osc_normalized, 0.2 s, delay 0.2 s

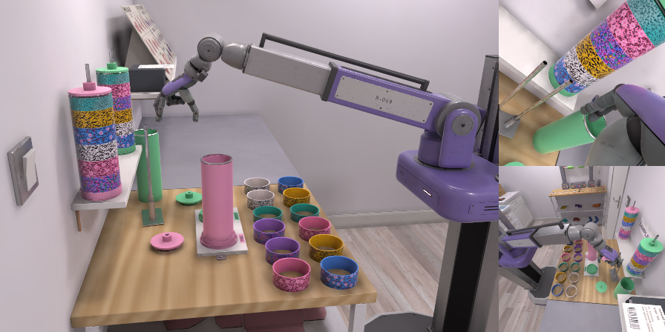R 800 -174 292, -4 -16 -99, 98 -19 -1, 91, tips 15 -6 122, 24 100 120, 6 101 123, -9 31 78, -18 32 70. Base. Camera 769 1141 611, -13 -93 -34, -99 14 0

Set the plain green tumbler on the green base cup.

[0.199, -0.177, -0.047, 0.009, 0.000, 0.005, -0.96, 0.000, 0.000, 0.000, 0.000, 0.000, 0.000, 0.000, 0.000, 0.000, 0.000, 0.000, 0.000, 0.000, 0.000, 0.000, 0.000, 0.000, 0.000]
